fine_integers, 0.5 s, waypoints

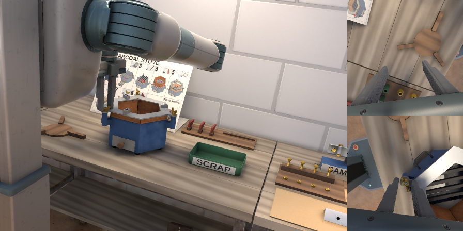R 350 -10 167, 0 0 -100, 93 -38 0, 30. L 453 295 187, 0 0 -100, -87 -49 0, 82. Base. Camera -647 -620 589, 88 31 -35, 37 -92 11
34991,-1010,16743,26051,17558,32,3001,45332,29450,18719,27157,-15786,33,8155,0,0,0

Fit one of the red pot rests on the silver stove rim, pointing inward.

37282,-2509,20818,25012,19056,-109,3002,45344,29495,18693,27165,-15783,21,8155,16,7,4
